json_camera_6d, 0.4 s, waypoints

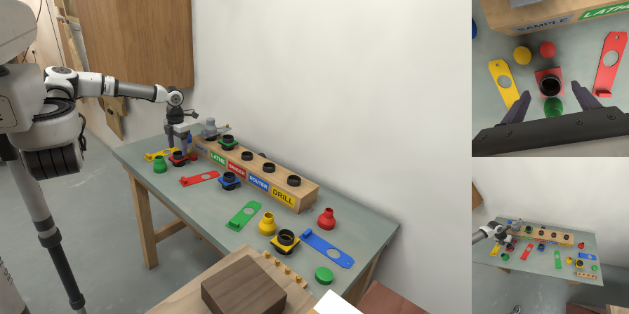R -240 -35 1197, -3 87 49, 72 36 -60, 80. Base. Camera 640, 3 -87 -49
{"arm": {"position": [-0.240, -0.035, 1.197], "rotation": [0.697, -0.336, 0.633, 0.716, 0.358, -0.599], "gripper": 0.080}, "base": [0.000, 0.000, 0.000]}

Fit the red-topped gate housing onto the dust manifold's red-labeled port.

{"arm": {"position": [-0.241, 0.011, 1.222], "rotation": [0.699, -0.340, 0.629, 0.715, 0.361, -0.599], "gripper": 0.080}, "base": [0.000, 0.000, 0.000]}
